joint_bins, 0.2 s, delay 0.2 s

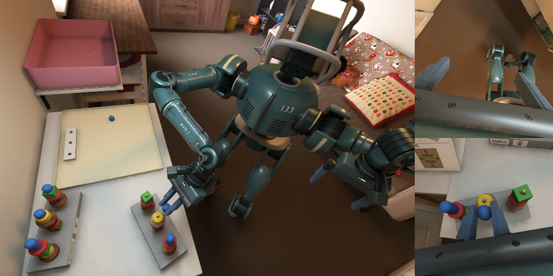R joints 99 18 -96 92 58 -88 -86, 580 -66 179, 61 -20 -77, -31 -95 0, 23. L joints 147 69 -108 121 -54 109 -125, 299 293 320, 0 0 -100, 0 -100 0, 110. Torso joints 298. Base. Camera 753 79 778, -60 -26 -76, -57 80 17

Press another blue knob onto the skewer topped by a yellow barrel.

126 127 128 121 127 132 123 0 128 128 128 128 128 128 128 255 128 128 128 128
